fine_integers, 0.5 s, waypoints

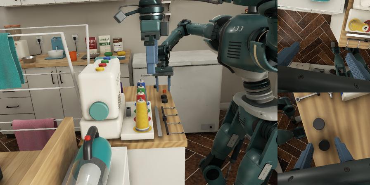R 350 -253 55, 6 31 -95, 98 -19 0, 50. L 501 306 328, 0 0 -100, -26 -96 0, 110. Base. Camera 618 960 480, -10 -94 -33, -99 13 -5
34957,-25323,5509,-22489,-18611,-3641,4989,50121,30582,32827,-31112,4153,46,11000,0,0,0

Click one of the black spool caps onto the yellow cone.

34605,-25940,4917,-22003,-19115,-3439,4989,50140,30597,32825,-31111,4153,48,11000,-9,-5,0
